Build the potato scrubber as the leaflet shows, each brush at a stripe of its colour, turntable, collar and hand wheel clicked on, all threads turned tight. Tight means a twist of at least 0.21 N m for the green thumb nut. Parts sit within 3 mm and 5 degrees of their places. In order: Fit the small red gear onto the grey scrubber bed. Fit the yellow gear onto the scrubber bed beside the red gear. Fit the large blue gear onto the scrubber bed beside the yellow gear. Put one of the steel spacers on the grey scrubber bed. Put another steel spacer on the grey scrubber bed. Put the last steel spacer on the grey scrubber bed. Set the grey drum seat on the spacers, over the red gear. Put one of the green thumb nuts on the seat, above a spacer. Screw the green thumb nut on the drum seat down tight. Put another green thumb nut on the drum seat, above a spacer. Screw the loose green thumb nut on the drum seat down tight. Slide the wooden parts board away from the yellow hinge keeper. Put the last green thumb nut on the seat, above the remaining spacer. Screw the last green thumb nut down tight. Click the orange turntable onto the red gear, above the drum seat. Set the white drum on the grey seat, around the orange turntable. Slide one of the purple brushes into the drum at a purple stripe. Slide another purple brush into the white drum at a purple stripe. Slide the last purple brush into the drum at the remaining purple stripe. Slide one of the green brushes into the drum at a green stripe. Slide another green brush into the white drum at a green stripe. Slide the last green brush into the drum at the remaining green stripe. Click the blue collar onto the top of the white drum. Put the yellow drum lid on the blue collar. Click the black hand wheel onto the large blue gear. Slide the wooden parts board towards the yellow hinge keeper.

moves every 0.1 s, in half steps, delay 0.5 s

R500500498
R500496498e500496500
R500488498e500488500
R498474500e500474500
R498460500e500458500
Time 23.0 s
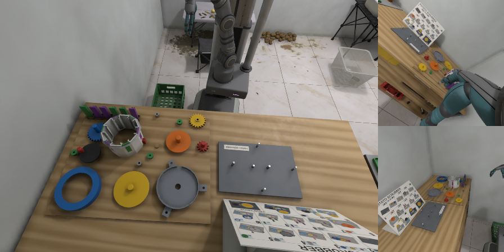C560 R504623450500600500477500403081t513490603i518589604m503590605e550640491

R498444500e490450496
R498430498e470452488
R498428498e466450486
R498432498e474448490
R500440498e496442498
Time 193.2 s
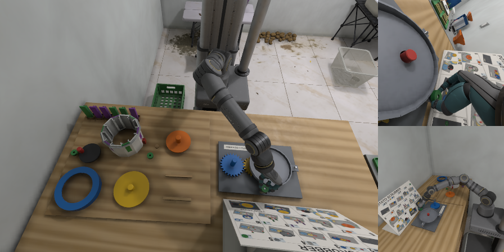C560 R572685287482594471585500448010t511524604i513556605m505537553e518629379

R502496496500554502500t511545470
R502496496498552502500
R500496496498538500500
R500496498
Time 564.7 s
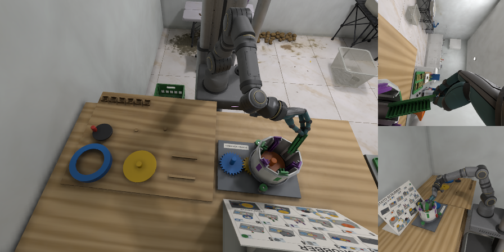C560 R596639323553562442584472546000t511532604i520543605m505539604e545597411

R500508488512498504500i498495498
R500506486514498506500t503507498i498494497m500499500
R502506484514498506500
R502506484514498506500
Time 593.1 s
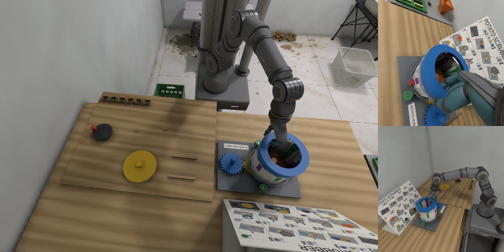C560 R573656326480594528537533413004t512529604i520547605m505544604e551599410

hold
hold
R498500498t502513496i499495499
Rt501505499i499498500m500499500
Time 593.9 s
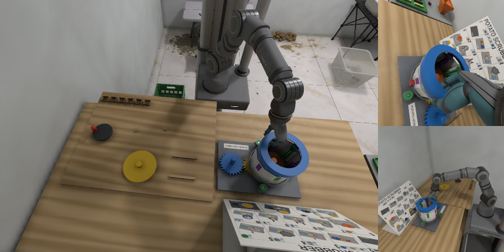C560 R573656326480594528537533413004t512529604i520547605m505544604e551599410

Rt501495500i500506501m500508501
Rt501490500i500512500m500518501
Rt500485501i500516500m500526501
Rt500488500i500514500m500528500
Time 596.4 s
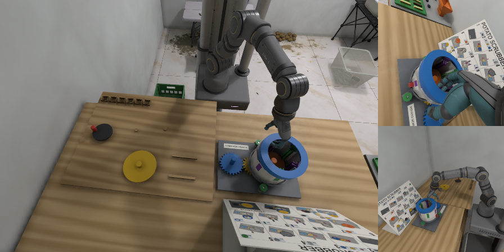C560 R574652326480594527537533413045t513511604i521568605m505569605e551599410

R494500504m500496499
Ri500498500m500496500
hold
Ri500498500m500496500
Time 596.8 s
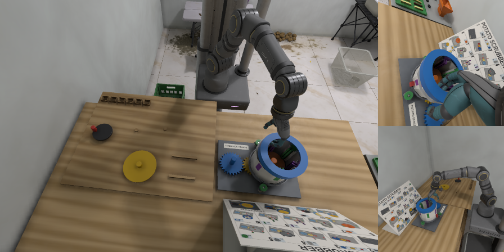C560 R574652327480594527537533413046t513511604i520569605m505570605e551598411

Ri500498500m500496500
hold
hold
R498500498
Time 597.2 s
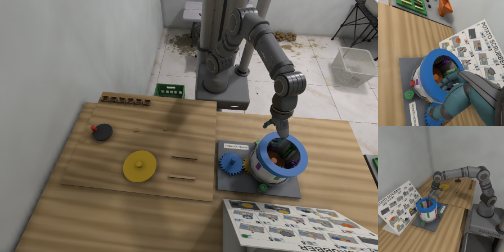C560 R573652327480594527537533413045t513511604i520568605m505569605e550598412

R500500496
R500500494m500496499
R500498494
R500498492
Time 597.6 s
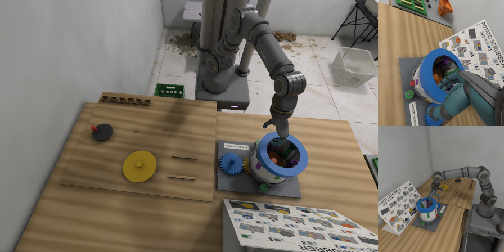C560 R573652327480594527537533413044t513511604i520567605m506568605e550598412

R502496492
R500492494
R500484498
R496482504
R492484510i500501500m499497500
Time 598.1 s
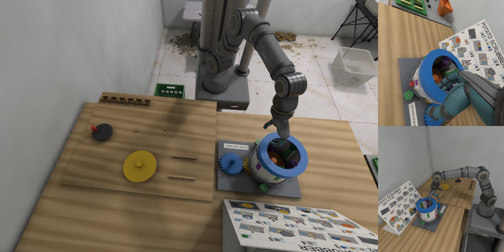C560 R574652326480594527537533413044t513511604i520567605m506567605e551598411

R488488516
R484494518
R486502516
R490508512
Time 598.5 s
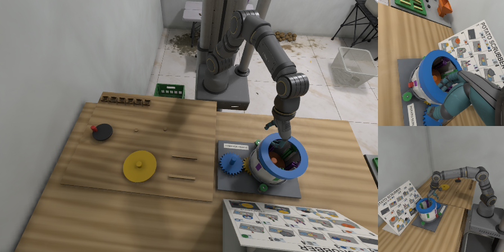C560 R574651326480594527537533413044t513511604i520567605m506567605e551599410

hold
R496506504
Rm500497499
hold
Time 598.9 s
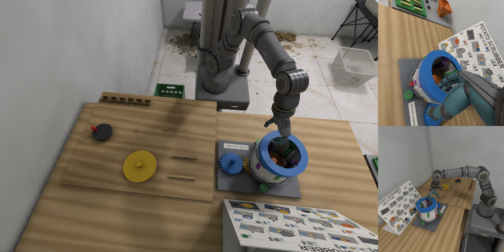C560 R573649327480594527537533413045t513511604i520568605m505568606e550598412

hold
hold
R498498496
R500498494
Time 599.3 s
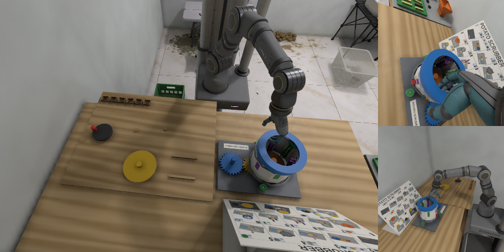C560 R572650329480594527537533413044t513511604i520568605m505567605e549597413

R502500492
R502500490
R502500490
R502498490
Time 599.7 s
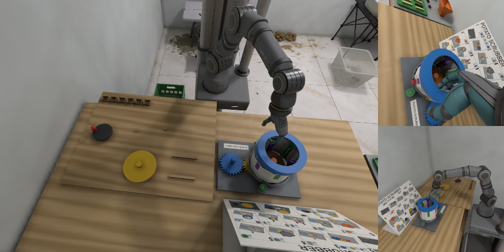C560 R572651329480594527537533413044t513511604i520568605m505568605e549597413

R502500490
R504500490
R504500490
R502500490m499497500
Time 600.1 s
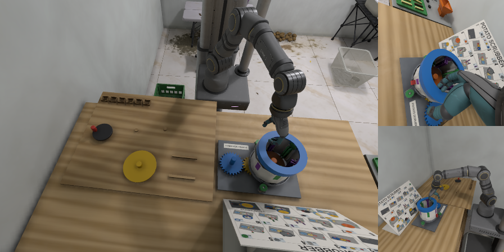C560 R573651328480594527537533413044t513511604i520568605m506568605e550598412

R502500490
R504500490m499499500
hold
Rm500502500
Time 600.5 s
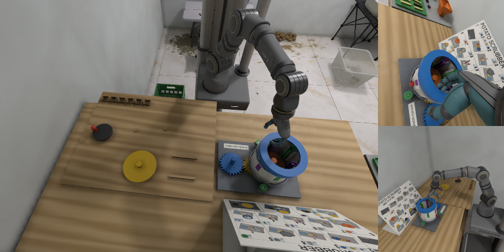C560 R574651326480594527538533413044t513511604i520568605m506567605e551599411

Rm501503500
hold
hold
R498490500
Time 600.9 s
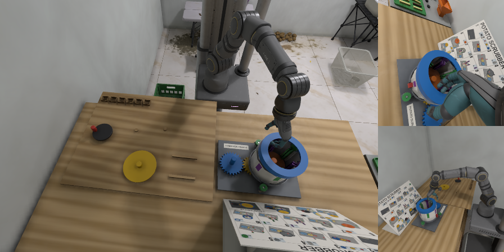C560 R575651325480594527537533413043t513511604i520568605m505565605e552599409

R496482500
R488480498
R476484498
R468492498
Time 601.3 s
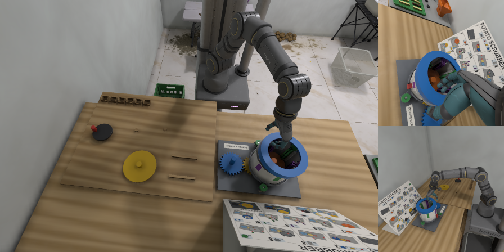C560 R575651324480594527537533413044t513511604i520568605m505567605e552600409

R462496498
R462498498
R462500496
R470508498
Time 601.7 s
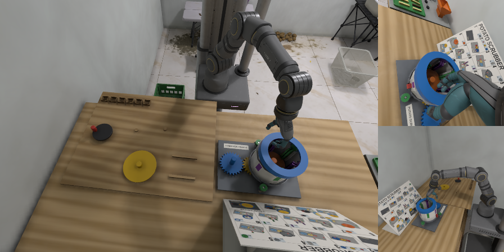C560 R574649324480594527537533413044t513511604i520568605m505568605e552600409

R480516498
R490516500
hold
hold
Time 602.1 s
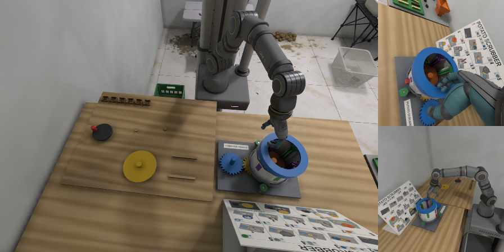C560 R569648324480594527537533413044t513511604i520568605m505568605e550599409

hold
R496502500
R494502502
R492502502
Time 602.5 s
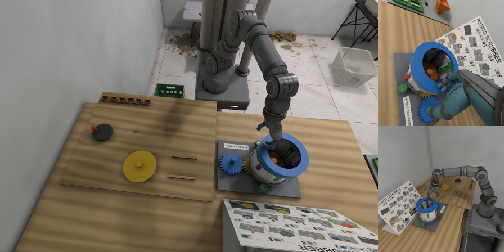C560 R566650324480594527537533413044t513511604i520567605m505568605e549599409

R492502504
R492502504
R492504504i500501500
R492504502
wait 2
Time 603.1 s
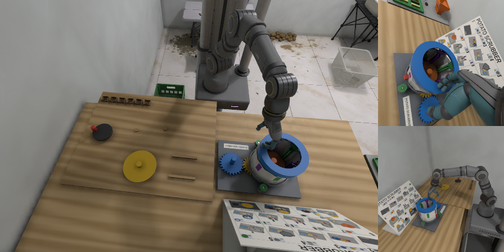C560 R566650324480594527538533413044t513511604i520567605m505568605e549598410

hold
hold
Ri500499500
hold
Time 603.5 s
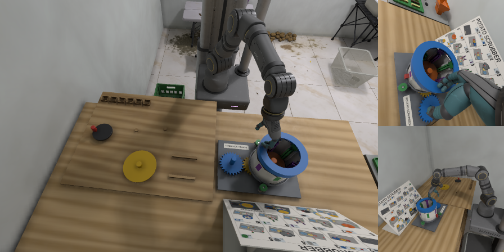C560 R565650324480594527538533413044t513511604i520568605m505568605e548598410

hold
R514494488494502496500
R530492476486502490500
R548490464478502484500
R558492456472502478500
R564502451470502476500
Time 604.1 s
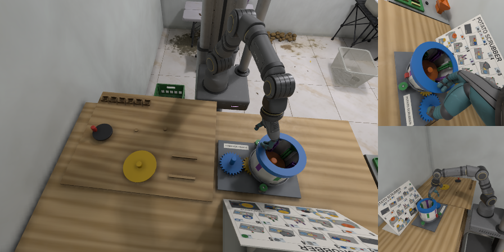C560 R565651324480594527537533413044t513511604i520568605m505568605e548598410

R564514449470502476500
R558522456472500480500
R546524464476500484500
R532518476484500488500
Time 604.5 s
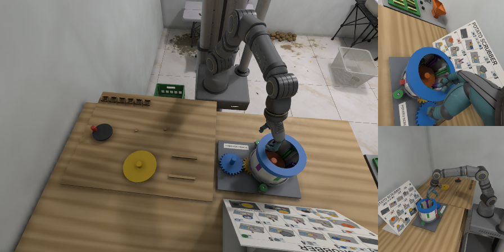C560 R569650321484597521538525411044t513511604i520567605m505568605e549598410

hold
hold
hold
hold
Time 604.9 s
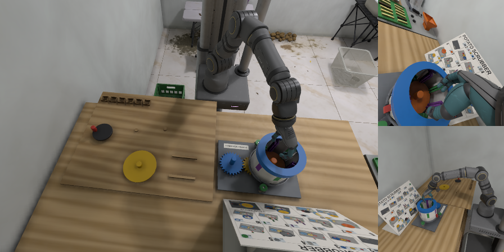C560 R579652313496600506539507408044t513511604i520567605m505568605e550599409

Ri500501500
Rt500495501i500507500m500503500
Rt500481500i499521497m500514499
Rt500468493i498534490m499529494
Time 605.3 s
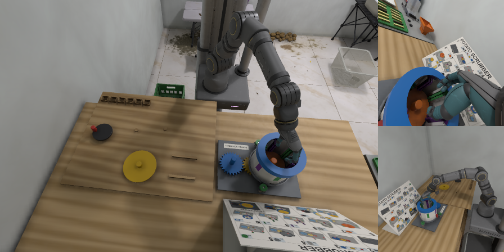C560 R583654311500600501539501408044t513511604i520567605m505568605e550599409

Rt500465486i498535485m498537488
Rt499474485i498524487
Rt500486489m499518490
hold
Rt501498497
R498500500
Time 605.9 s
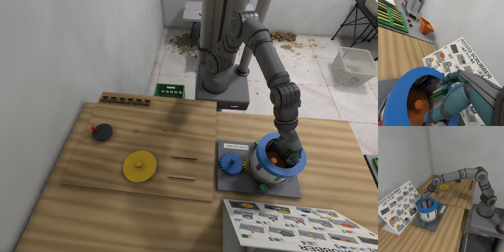C560 R583654311500600501539501408081t513489603i519592601m505586603e550599409

R498508500
R498518500
R498528500
R498532500
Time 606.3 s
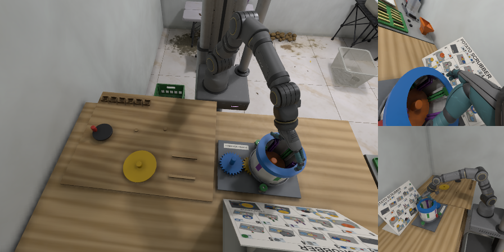C560 R583654311500600501539501408081t513470589i518609590m504610591e550599409

R498534500
R498534500
R498534500500500500500
R498538498
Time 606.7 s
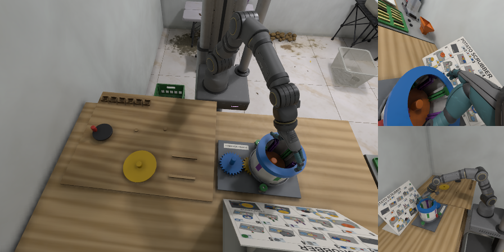C560 R583656311500600501539501408081t513469589i518609590m504611591e550599409

Rm499499502
R500534498t501500501m499498503
R500534498m499497504
Rt500500501
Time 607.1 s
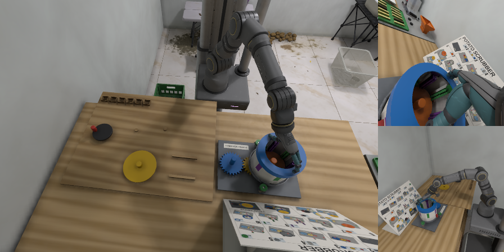C560 R582659311501600499539499408081t513469588i518610590m504612589e550599409

Rt499501502m499496505
Rm499495505
R500532498m499494506
R500522498
R498510498m499493506
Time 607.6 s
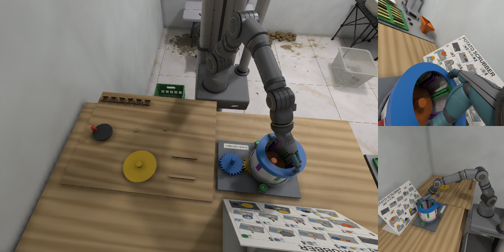C560 R582659311500600499539499408081t514468588i518610589m504613588e551599408

R498498498i501499501
R498490498m499493506
Rt499501501m499492505
R498492500i500500499
Rt500500499i499501499
hold
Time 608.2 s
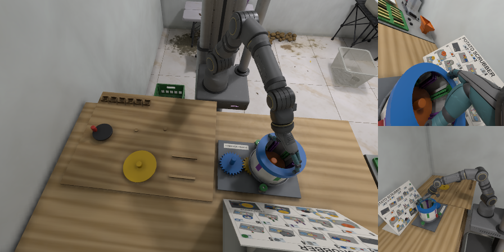C560 R582659311500600499539499408081t513468589i518610590m504613590e550599409

Rm500498500
Rm500499499
Rm500500499
Rm500502499
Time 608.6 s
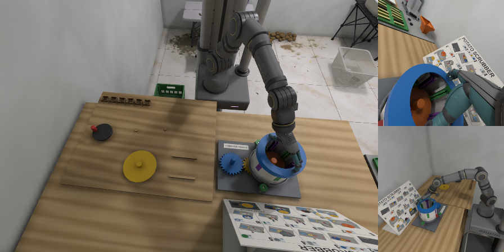C560 R582657310500600500539500408081t512469590i518609590m503608594e550599409

R498502500m501503498
Rm501504498
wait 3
R490476500500502500500
R482458500500504500500
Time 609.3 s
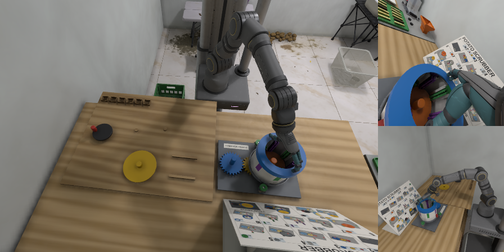C560 R582657311500600501539501408081t513469589i518610589m503608592e550599409

R482456500
R486472500
hold
hold
hold
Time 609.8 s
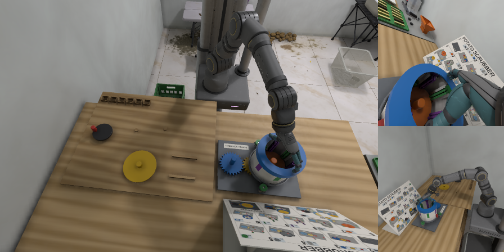C560 R582657311500600501539501408081t513469589i518610589m504610591e550599409

hold
R452500500500508500500t500505506i500494505m500494505
R408504503500516500500t500510509i500489509m500489509
R364510503500524500500t500511509i500488509m500488509
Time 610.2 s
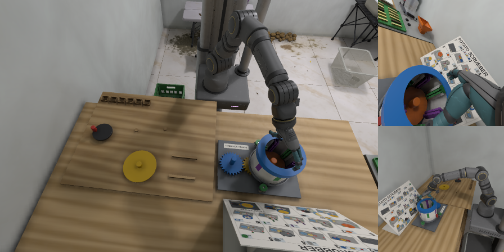C560 R580652311500600501538501407081t513469589i518610589m504611591e550599410

R350516505500528500500t500509506i500488509m500487509
R344524505500528500500i500487508m500487507
R344528505500528500500t500504502i500486507m500487505
R344532505500528500500t500504502i500484504m500487502
R344534503500528500500t500506503i500487502m500488501
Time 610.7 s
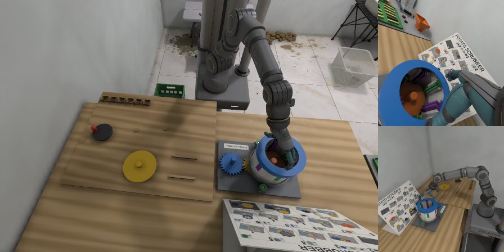C560 R573652311500600500534500406081t513475595i517604595m504604597e548598411

R344534503500530500500t500508503i500489500m500488500
R344536503500530500500t500508504i500490500m500488500
R344536505500530500500t500512503i500489500m500488500
R346538505500528502500i500496500m500495500
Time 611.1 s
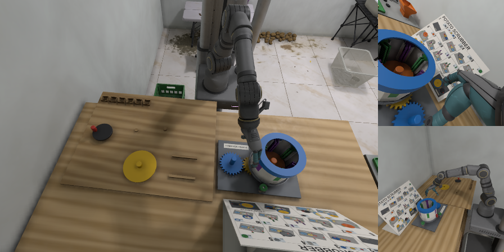C560 R547656312500600500518500402081t513483600i517586605m504587605e542596414

R346538505500528502500t500511501i500496500m500495500e480516464
R346540505500528502500t500511500i500497500m500497500e476520456
R346540505500528500500t500510500e472524452
R346540505500528500500t500509500
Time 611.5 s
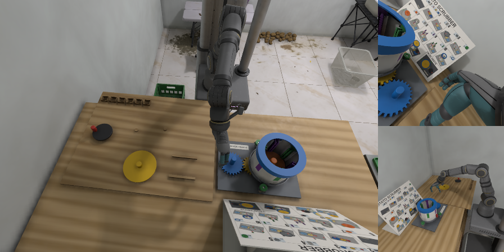C560 R523662312501600500502500400067t513492604i517572606m504572605e539597412

R346540505500528500500t500504500i500495499m500497499
R346542505500528502500t501524496i500483496m500491497
R346542505498528502500t500501500i500501500m499500500
R348542505498528502500t500499500m500502501
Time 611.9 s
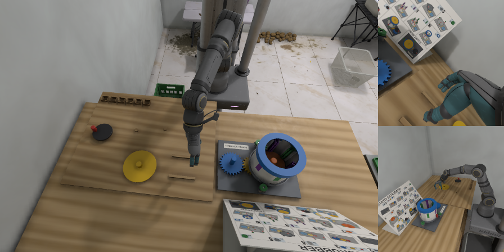C560 R503667313500600500489500401051t513504605i517568606m504568605e536599408

R352542505498528500500
R360542503500526500500
R382540503500522500500t500499500m500501500
R410536503500518502500
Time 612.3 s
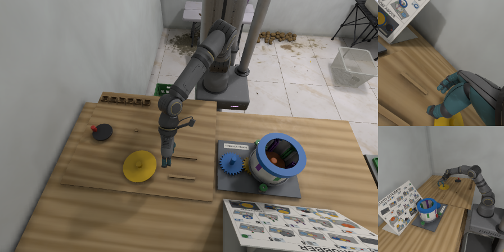C560 R477674314500600501473501404026t513521604i517557604m504562604e528605398

R444524502
hold
hold
hold
